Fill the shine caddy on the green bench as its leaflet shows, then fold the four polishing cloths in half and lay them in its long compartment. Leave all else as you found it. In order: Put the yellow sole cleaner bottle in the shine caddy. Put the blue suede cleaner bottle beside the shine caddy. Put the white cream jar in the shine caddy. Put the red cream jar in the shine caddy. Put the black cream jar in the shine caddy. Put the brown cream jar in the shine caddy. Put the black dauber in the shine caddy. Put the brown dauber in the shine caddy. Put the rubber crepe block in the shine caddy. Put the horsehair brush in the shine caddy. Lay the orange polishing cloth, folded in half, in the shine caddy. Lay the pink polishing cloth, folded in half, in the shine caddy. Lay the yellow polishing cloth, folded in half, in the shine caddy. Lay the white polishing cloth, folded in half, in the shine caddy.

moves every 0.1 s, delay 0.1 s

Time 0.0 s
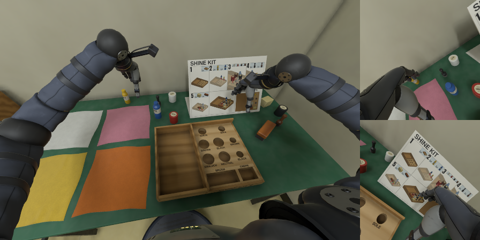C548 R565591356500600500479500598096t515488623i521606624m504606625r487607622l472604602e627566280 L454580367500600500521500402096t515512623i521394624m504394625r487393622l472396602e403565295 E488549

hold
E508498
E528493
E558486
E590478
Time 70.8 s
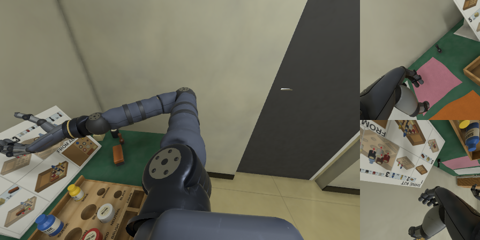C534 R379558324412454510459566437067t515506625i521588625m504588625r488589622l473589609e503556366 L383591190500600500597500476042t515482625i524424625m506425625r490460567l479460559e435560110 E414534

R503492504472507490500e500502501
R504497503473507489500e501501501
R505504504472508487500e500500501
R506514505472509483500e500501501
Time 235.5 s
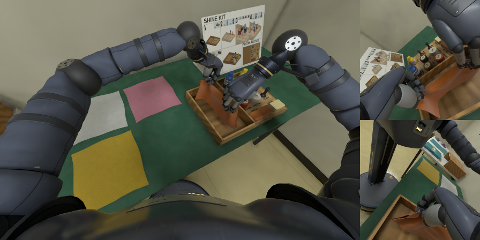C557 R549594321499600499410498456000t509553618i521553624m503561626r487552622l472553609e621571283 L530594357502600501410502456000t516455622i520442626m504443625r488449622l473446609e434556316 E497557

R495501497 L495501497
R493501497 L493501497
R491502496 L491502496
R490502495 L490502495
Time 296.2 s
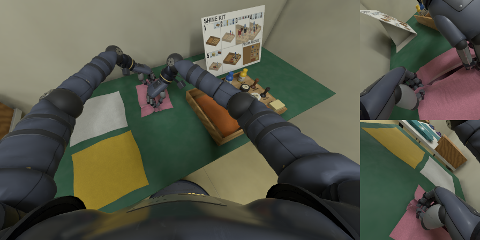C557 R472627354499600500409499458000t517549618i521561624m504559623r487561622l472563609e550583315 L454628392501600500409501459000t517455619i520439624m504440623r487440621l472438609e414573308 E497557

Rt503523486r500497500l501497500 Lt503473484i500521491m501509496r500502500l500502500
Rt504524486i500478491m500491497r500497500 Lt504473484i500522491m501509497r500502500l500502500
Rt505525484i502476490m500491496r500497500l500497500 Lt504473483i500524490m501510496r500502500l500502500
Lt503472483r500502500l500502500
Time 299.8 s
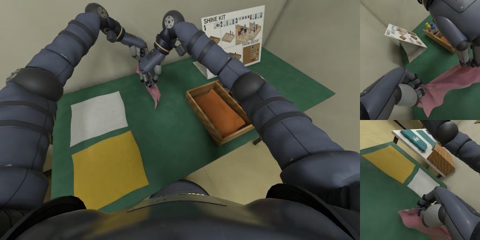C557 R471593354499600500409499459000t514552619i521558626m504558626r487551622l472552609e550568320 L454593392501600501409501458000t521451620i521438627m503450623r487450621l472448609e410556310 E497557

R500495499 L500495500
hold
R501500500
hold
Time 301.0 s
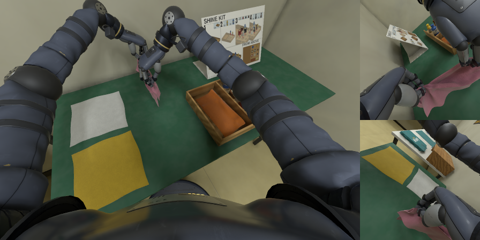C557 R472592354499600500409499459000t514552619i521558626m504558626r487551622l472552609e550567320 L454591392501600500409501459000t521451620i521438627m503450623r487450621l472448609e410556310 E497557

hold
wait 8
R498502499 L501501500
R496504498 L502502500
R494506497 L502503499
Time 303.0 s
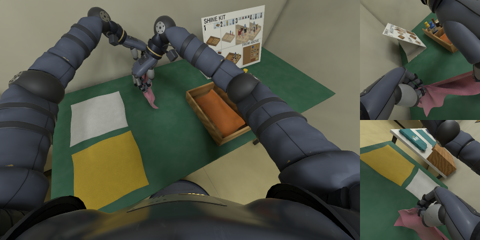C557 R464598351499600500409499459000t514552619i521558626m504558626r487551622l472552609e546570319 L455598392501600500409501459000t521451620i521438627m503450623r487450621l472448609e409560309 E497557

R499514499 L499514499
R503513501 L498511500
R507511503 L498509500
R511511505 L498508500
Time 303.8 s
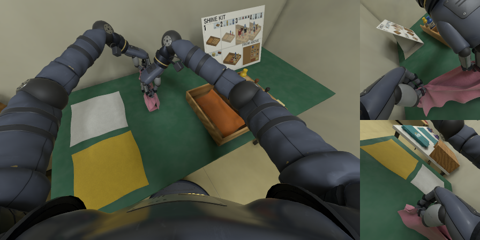C557 R470608354499600500409499458000t514552619i521558626m504558626r487551622l472552609e550575318 L453606391501600500409501458000t521451620i521438627m503450623r487450621l472448609e409564308 E497557

R508508504 L497506498
R504507502 L496507498
R501507501 L495508497
R500506500 L494508496
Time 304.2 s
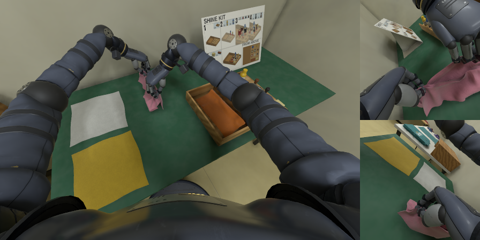C557 R474612355499600500409498458000t514552619i521558626m504558626r487551622l472552609e553577317 L451610391501600500409501459000t521451620i521438627m503450623r487450621l472448609e407566307 E497557

R500505500 L494507496
R500503500 L496504497
hold
hold
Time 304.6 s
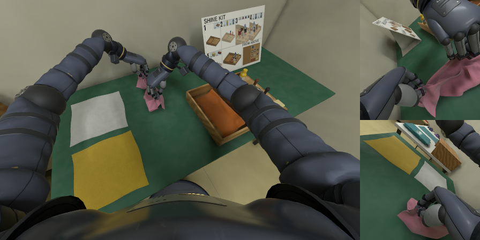C557 R474614356499600500409499458000t514552619i521558626m504558626r487551622l472552609e552578317 L449612389501600501409501459000t521451620i521438627m503450623r487450621l472448609e406568306 E497557

hold
hold
hold
L501500500
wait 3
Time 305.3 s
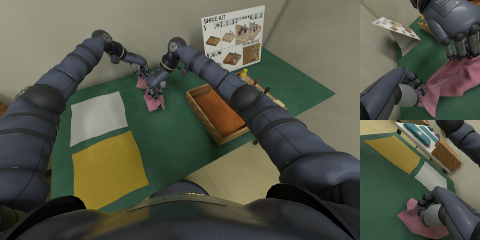C557 R474614356499600500409499458000t514552619i521558626m504558626r487551622l472552609e552578317 L450612389501600500409501459000t521451620i521438627m503450623r487450621l472448609e406568306 E497557

R499502499 L499502500
R497503498 L498505499
R496504497 L497507498
R495504496 L495506497
R492504495 L492505495
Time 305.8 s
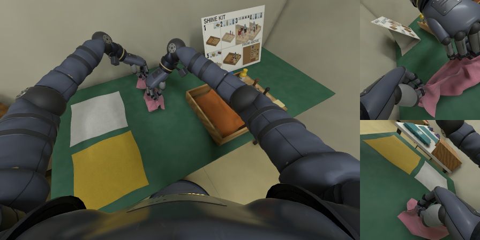C557 R473615355499600500409499459000t514552619i521558626m504558626r487551622l472552609e552578317 L449614389501600500409501458000t521451620i521438627m503450623r487450621l472448609e405568306 E497557

R490504495 L489503493
R489505494 L485503491e485501491
R488506493 L483503490e484501490
R488506493 L484503490e485501490
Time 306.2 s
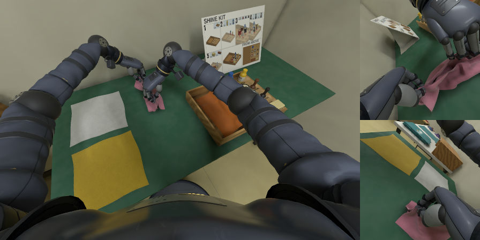C557 R469617353499600500409499459000t514552619i521558626m504558626r487551622l472552609e549579316 L444616386501600501409501459000t521451620i521438627m503450623r487450621l472448609e401570303 E497557

R489505494 L486504491
R491506495 L489505493
R492506495 L491506495
R492507495 L493507496
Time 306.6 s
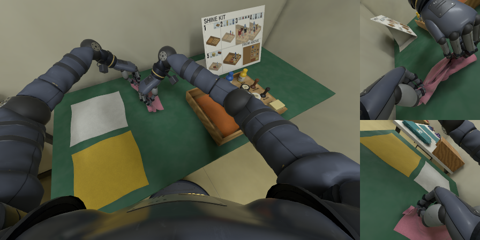C557 R464619350499600500409499459000t514552619i521558626m504558626r487551622l472552609e547581316 L438618383501600501409501459000t521451620i521438627m503450623r487450621l472448609e395570299 E497557

R493507495 L493508496
R493507496 L494509496
R494507496e497500500 L495509497
R495508496e499499500 L496510498
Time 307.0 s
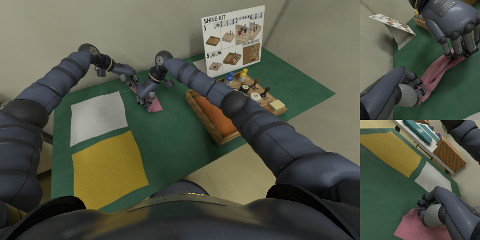C557 R461622348499600500409499459000t514552619i521558626m504558626r487551622l472552609e544582315 L435621381501600501409501458000t521451620i521438627m503450623r487450621l472448609e394572297 E497557

R496508497e499500500 L497511498
Re499500500 L499507499
hold
hold
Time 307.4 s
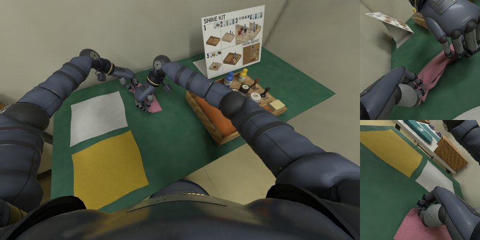C557 R459625347499600500409499458000t514552619i521558626m504558626r487551622l472552609e544582315 L434625380501600500409501459000t521451620i521438627m503450623r487450621l472448609e393574296 E497557

L500500500
R500500500
hold
Rt506524485i498477489m501487494r500501500l500502500 Lt499473483i498528488m501505497r500499500l500499500
Rt503506497i499489495m500496497r500507500l499507501 Lt497491495i499516494m501496500r500493501l499493501
Rt501484504i499503499m500505499r500515500l500513500 Lt494513503i499501498m501487502r500488500l500488500
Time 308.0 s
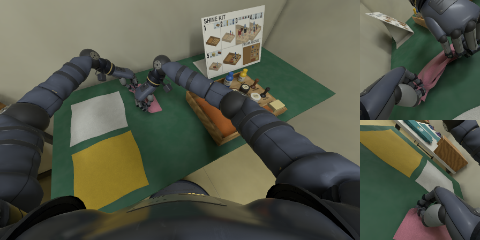C557 R459625347499600500409499458000t515551619i523558626m504558626r487552622l472553609e544582315 L434625380501600500409501459000t521451620i521438627m503450623r487449621l472447609e393574296 E497557

Rt500476505i498508499m500508499r501510499 Lt494521504i500496499m501485503r500485500l501486500
Rt501473506i498508500m500508500r501509499 Lt493524504i500495499m500487502r500491500l502492500
Rt500484502i500506500l500506500 Lt497514502m500494501r500495500l501495500
Rt500496500i500502500m500502500r500503500 Lt499504501m500499500r500498500
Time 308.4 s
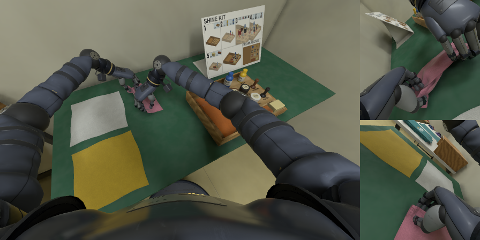C557 R459625347499600500409499458026t515526624i521566625m504567625r488566621l472566609e544582315 L434625380501600500409501459025t515474624i521434625m504433625r487434622l473433610e393574296 E497557

Rt500501500
Rm500499500
hold
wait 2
R500495500 L500494499
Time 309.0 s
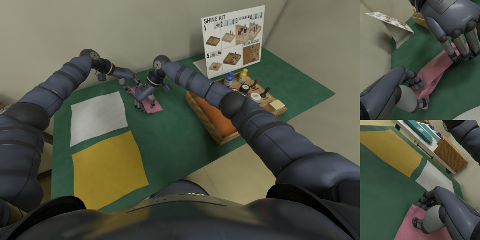C557 R459625347499600500409499458025t515527624i521567625m504566625r488567621l472569609e544582315 L434625380501600500409501459024t515473625i521433625m504434625r487433622l473432609e393574296 E497557

R499489499 L499489499
R499487499 L499487499
R500488499 L500488499
R500489500 L500489500
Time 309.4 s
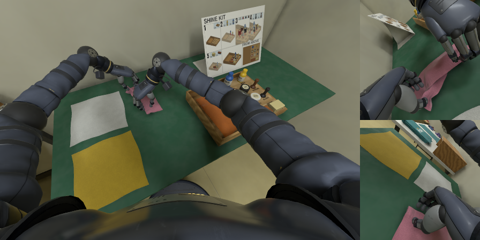C557 R459622347499600500409499458024t515527624i521567625m504566625r488567621l472569609e544581315 L434622380501600501409501458024t515473625i521433625m504434625r487433622l473432609e392573296 E497557

R500489500 L500489501
R503489501 L503490502
R507490504 L507490503
R512491507 L513491507
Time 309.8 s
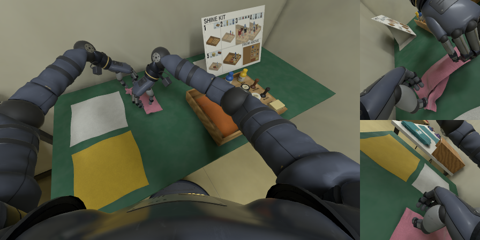C557 R459617347499600500409499458024t515527624i521567625m504566625r488567621l472569609e545579316 L434617380501600501409501458024t515473625i521433625m504434625r487433622l473432609e392571297 E497557

R517492510 L518492510
R521493512 L522493513
R521493512 L523493513
R514496508 L515496508
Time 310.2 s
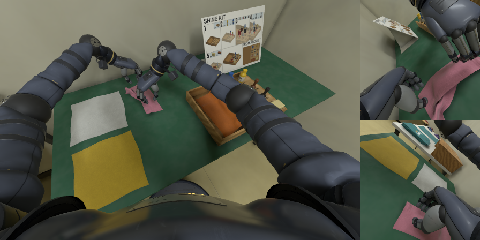C557 R467613352499600500409499459024t515527624i521567625m504566625r488567621l472569609e550577317 L442613385501600500409501459024t515473625i521433625m504434625r487433622l473432609e400569303 E497557

L505498503
hold
hold
hold
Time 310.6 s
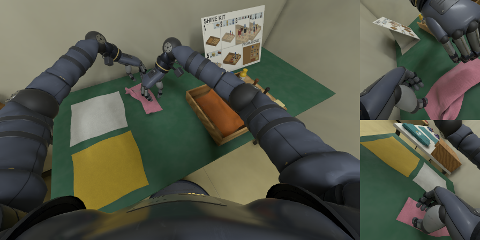C557 R469613353498600500409498458024t515527624i521567625m504566625r488567621l472569609e550577317 L445612387501600500409501459024t515473625i521433625m504434625r487433622l473432609e401568303 E497557

hold
R501499500
R501499500
hold
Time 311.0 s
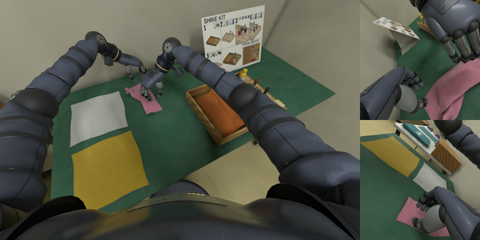C557 R469613353499600500409499458024t515527624i521567625m504566625r488567621l472569609e550576317 L445612387501600500409501459024t515473625i521433625m504434625r487433622l473432609e401568303 E497557

hold
R507509501500500499500 L497509500
R513518501 L493517501e500504499
R515521502501500499500 L492520502
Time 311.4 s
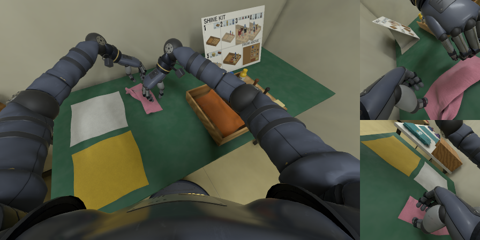C557 R472616354500600500409499459024t515527624i521567625m504566625r488567621l472569609e553578317 L443616387501600500409501458024t515473625i521433625m504434625r487433622l473432609e401569303 E497557

R513518502e510507498 L493518502
R510515501500499499500e507502499 L496516501
R506514500e504504498 L497514500
R503512500 L498511500
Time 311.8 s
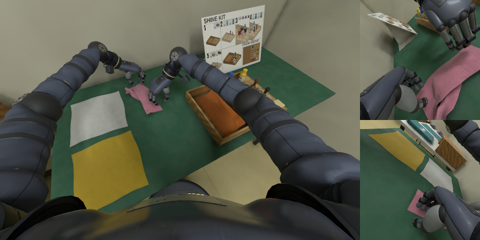C557 R476622354501600500409501458024t515527624i521567625m504566625r488567621l472569609e555580316 L441622387501600500409501458024t515473625i521433625m504434625r487433622l473432609e402571303 E497557

R501511500 L499510500
R500509500 L500508500
R500508499 L501508499
R500506500 L501506500
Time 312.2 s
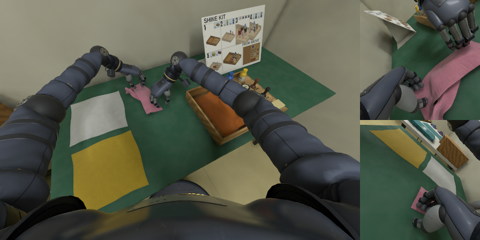C557 R477627354501600500409501458024t515527624i521567625m504566625r488567621l472569609e555582315 L441627387501600500409501458024t515473625i521433625m504434625r487433622l473432609e403573303 E497557

R500505500 L500505500
hold
Lt500499499
Rm500501500
Ri500500501
L501502501
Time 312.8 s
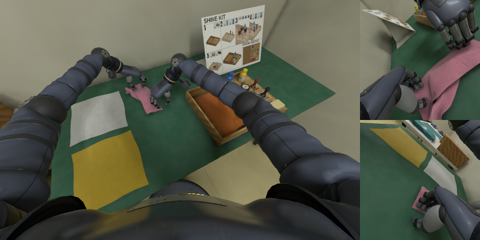C557 R477628354500600500409501458024t515527624i521566625m504566625r488567621l472569609e555583315 L441628387501600501409501459025t515473624i521433625m504434625r487433622l473432609e403574303 E497557

R503501502 L504502503t501498500
R506502504 L508502505t501496500i500501500m500501500r500505500l500505500
R509502506i501500500 L510502506t501490498i500504499m500502499
R510502506 L512502506t501485496i500507498m500504498r500505500
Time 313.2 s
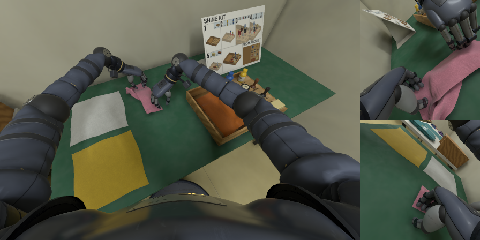C557 R479628355500600500409500458026t515527624i521570626m504567625r488567621l472569609e556583316 L443628389501600501409501458022t515472624i521435625m504435625r487437622l473435609e406574305 E497557

R510502506 L512502506t501489497i500505499m500503499r500503500l500502500
R510502506i500495499 L511501506t499507502i500496501m500498501r500495500l500495500
R510502506i499494498 L510499506t499511503
R509502505i499493498 L510500506i500493502m500495502
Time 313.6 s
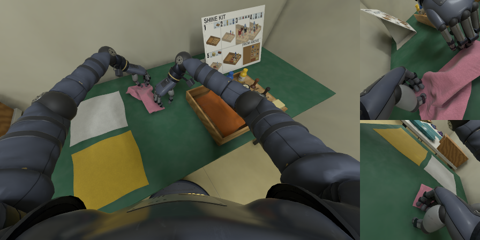C557 R482628357500600500409500458026t515527624i522569626m504567625r488567621l472569609e557582316 L448628391501600500409501459018t516468624i521435625m504435625r487435622l473433609e411573307 E497557

R508502505 L509501506t499506501i500498501m500498501
R507501506i500496499 L509502506t499503500
R508501506 L510501507t499501500
R508501506 L511502507t499498500
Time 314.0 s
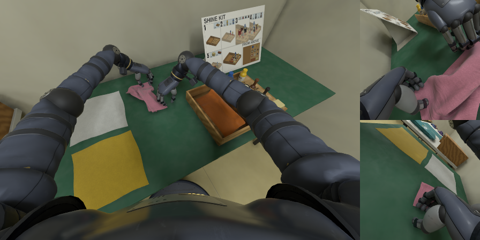C557 R485628359501600500409501458023t515527624i521564624m504567625r488567621l472569609e559582316 L452628394501600500409501458028t515477625i521434626m504434626r487433622l473431609e416572310 E497557

R508501505i500499500 L511502506t499497500
R508501505 L511502506t499495500
R508501505i500500501 L510502507t500493499
R508501505i500500501 L512502507t500492499
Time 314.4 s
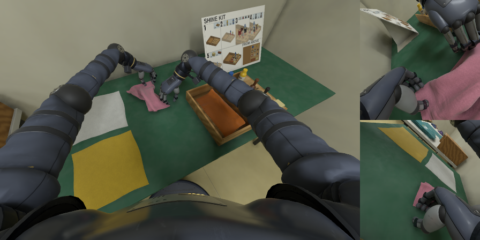C557 R488628361501600500409501458023t515528624i521565625m504567625r488567621l472569609e560582316 L456627396501600500409501458029t515478625i521433626m504433626r487433622l473431609e423571312 E497557

R509501506i499500500 L512502507t500491498
R508502506 L510502506t500492498
R505502504 L507502504t500493499
Ri500497499 Lt500495499
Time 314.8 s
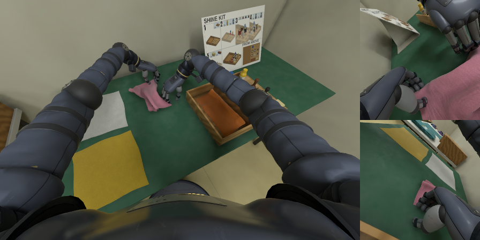C557 R491628363500600500409500458025t515527624i520568626m504567625r488567621l472569609e560581316 L460628398501600500409501459022t514471624i521434626m504433626r487433622l473431609e430569314 E497557

Ri500496499 L499501501
Lt501497499
Lt501499500
Ri500496500 Lt500503500m500500499
Lt500504501i500501499
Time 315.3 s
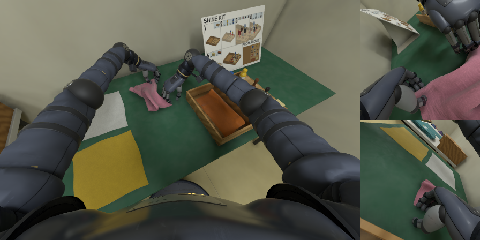C557 R491628363500600500409500458025t515527624i521567625m504567625r488567621l472569609e560581316 L460628398501600501409501459020t515468623i521433626m504433626r487433622l473431609e430569314 E497557

R500501500 Lt500500501i500504500m500504500r500504500l500503500
R500496500 Lt501488497i499509498m500504499r500507500l500506500
R500491500i501497499 Lt503473489i499516495m500508497
R499487500500500501500i501500500 Lt504464482i499520492m500510496r500505500l500505500
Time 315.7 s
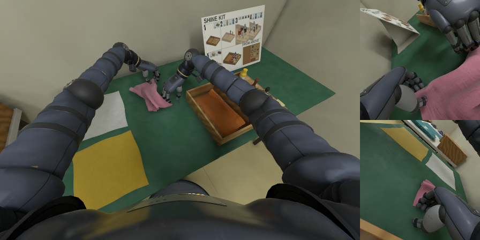C557 R491627362501600500409501458023t515527624i521564625m504567625r488567621l472569609e560581316 L460628398501600500409501458016t515468624i521437625m504436625r487436622l472434609e430569314 E497557

R498488499t500496500i500506500m500503500r500504500l501503500 Lt504474486m500509497
R498492498t500491500i500512500m500509500r500509500l501509500 Lt505475486i499518492m500507498r500502500l500503500
R497495498 Lt505475486i499520492m501507498r500502500l500503500
R494497497l500505500 Lt506474485i500521491m501508497r500503500l500503500
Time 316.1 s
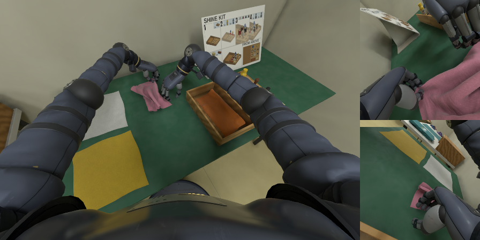C557 R490623362500600500409500458031t515523625i521569625m504570625r488571621l473573609e561580316 L460628398501600500409501458000t515453619i520441624m504443623r487441622l472439609e430569314 E497557

R490499495 Lt506474484i500523490m501509497r500504500l500503500
R487500492 Lt506473483l500503500
R486500491e496500500 Li501524489m500510496r500502500
R487500492e497499500 Lt504473483i496524489m500510495r500502500l500502500
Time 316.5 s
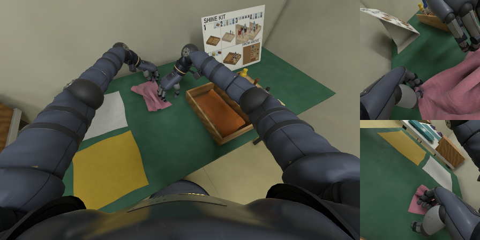C557 R486622359500600500409500458042t515518624i521575625m504575625r488576621l473578609e559580316 L460628398501600501409501458000t517451619i524441625m505444624r487446622l472444609e430569314 E497557

R491500495
R495501497 Li497525489m501510496
R498501499 Lr500501500l500501500
R500503500 Lt505473483
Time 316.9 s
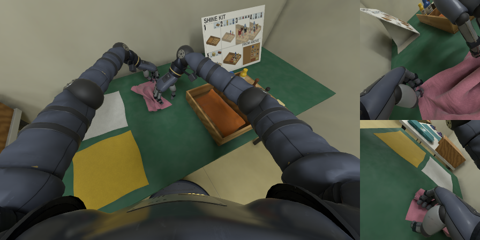C557 R482622358500600500409500458042t515518624i521575625m504575625r488576621l473578609e558580316 L460628398501600500409501459000t515451619i522441625m503445624r487447622l472445609e430569314 E497557

R500504500 Lt506472482i498526488m501510495r500501500l500501500
R500505500 Lr500501500
R500506500 Lr500501500l501501500
R500507500 Lt506471482
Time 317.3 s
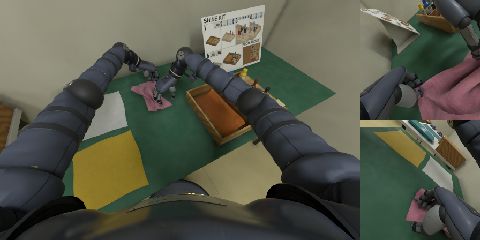C557 R482624358500600500409500458042t515518624i521575625m504575625r488576621l473578609e558580316 L460628398501600500409501459000t515451619i521441626m503445624r487448622l472446609e430569314 E497557

R500508500
R500508500 Lt506471481i498527488m502511495r500501500
R500508501 Ll500501500
R500506501
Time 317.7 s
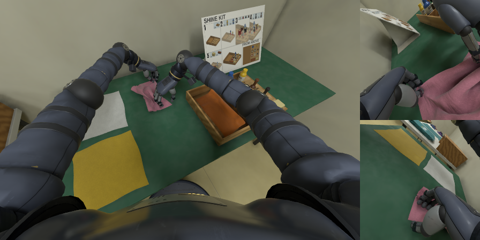C557 R482627357500600500409500458042t515518624i521575625m504575625r488576621l473578609e558582316 L460628398501600500409501459000t515450620i521441626m503445624r487449622l473447609e430569314 E497557

Lt506470480i497528487m500512494r500501500
Lm500512494l500501500
hold
Ri499500501 Lr500501500
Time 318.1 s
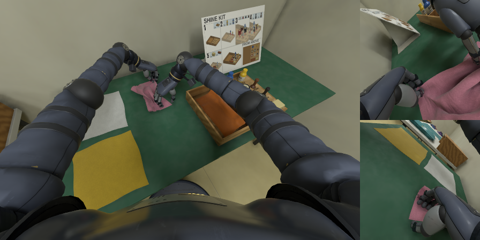C557 R482628358500600500409500458042t515518624i521575625m504575625r488576621l473578609e557582315 L460628398501600501409501458000t516451620i523442626m503446625r487450622l473448610e430569314 E497557

hold
Ri499501501
hold
Rt500502500i500498500r500496500l500496500
Rt501507499i500495499m500499500r500493500l500493500
Rt500504500i500497499m500496500r500497500l500497500
Rt501509499i500493499m500497500r500496500l500496500
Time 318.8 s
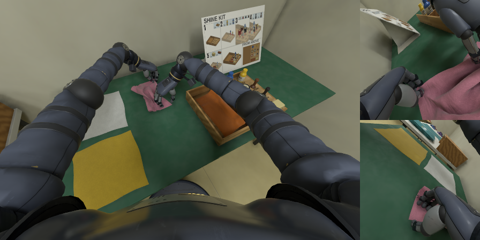C557 R482628358499600500409499458037t515522624i521573626m504575625r488571621l473573609e557582316 L460628398501600501409501458000t516451620i523442626m503446625r487451622l473448610e430569314 E497557

Rt500499500i500499500m500499500r499500500l500501500
Rt500504500i500497500m500499500r500497500l500497500
Rt500510498i500493499m500496500r500497500l500497500
Rt502522493i499487497m500493498
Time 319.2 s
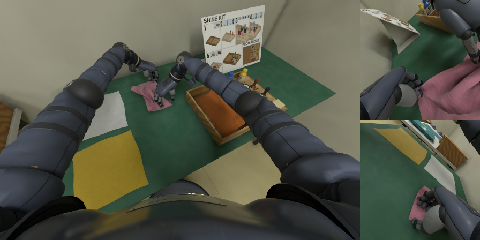C557 R482628358499600500409499458028t515528624i521572625m504571625r488568621l472570609e557582315 L460628398501600501409501458000t516451620i523442626m503446625r487451622l473448610e430569314 E497557

Rt503531487i499480494m501490497r500497500l500497500
Rt503524489i499484495m501491497r500497500l500497500
Rt498482507i501507503m500502502r500499500l500499500
Ri501507503m499503503 Lt505469480
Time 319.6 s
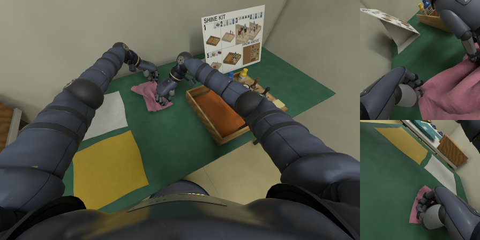C557 R482628358500600500409500458000t517548617i520559623m505562623r488565621l472567609e557582315 L460628398501600501409501459000t516451620i523442626m503446625r487451622l473448610e430569314 E497557

Rt498482507r500499500l500499500
Rt499498501i500504501m500501501r500496500l500496500
R500501500t500506499i500499500m501500500
Rt501510497i500496499m500498499 Lm502512494
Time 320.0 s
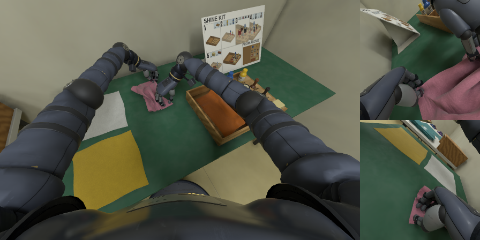C557 R482628358500600500409500458015t515534624i521564625m504565625r488562622l472564609e557582316 L460628398501600501409501458000t516451620i523442626m503446625r487451622l473448610e430569314 E497557

Rt501511497i500495499m500498499
Rt502517493i499491497m500495498r500499500l500499500
Rt502520491i499488496m500494498
Rt499486504i500505502m500502501r500501500l500501500
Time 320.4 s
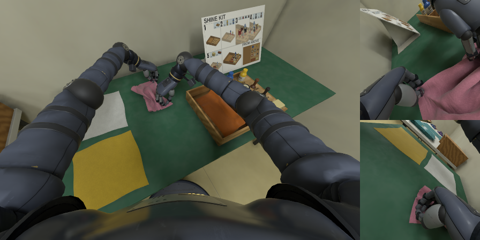C557 R482628358500600500409500458000t516548619i521558623m504561623r488561621l472563609e557582315 L460628398501600501409501458000t516451620i523442626m504445625r487451622l473448610e430569314 E497557

Rt499488505i500504502m500503502r500498500l500499500
Rt501498502i500498500m500500501l500498500
Rt500495502i500503501m500500501r500499500
Rt500499502i500499501m500496501r500495500l501494500
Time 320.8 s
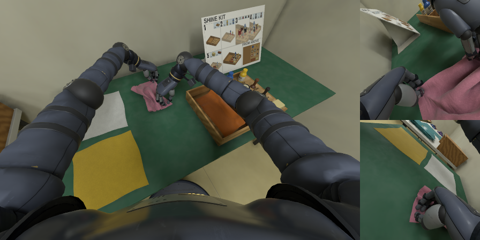C557 R482628358500600500409500458003t516542622i521559624m504561625r488559622l472561609e557582315 L460628398501600501409501458000t516451620i523442626m504445625r487451622l473448610e430569314 E497557

Rt499498502
Ri500498501m500495500r500495500l500494500
Rt500503500i500496500m500494499r500495500l500494500
Rt500504500i500496500m500494499r500495500l500494500
